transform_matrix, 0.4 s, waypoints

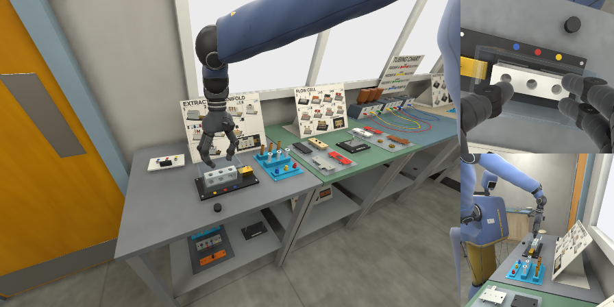R 610 23 1033, -15 -1 -99, -51 86 6, 53, tips 0 -39 177, 15 37 178, -15 36 178. Base. Head -1 34. Camera 143 -5 1376, 82 -2 -57, -2 -100 0
matrix: -0.850 -0.506 -0.145 0.610 -0.510 0.860 -0.011 0.023 0.130 0.065 -0.989 1.033; gripper: 0.053; thumb: 0.000 -0.039 0.177; index: 0.015 0.037 0.178; middle: -0.015 0.036 0.178
base: 0.000 0.000 0.000
head: -0.023 0.599

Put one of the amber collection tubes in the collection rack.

matrix: -0.843 -0.517 -0.147 0.612 -0.521 0.853 -0.014 0.021 0.133 0.065 -0.989 1.036; gripper: 0.042; thumb: 0.000 -0.029 0.177; index: 0.015 0.029 0.178; middle: -0.015 0.028 0.178
head: -0.022 0.599
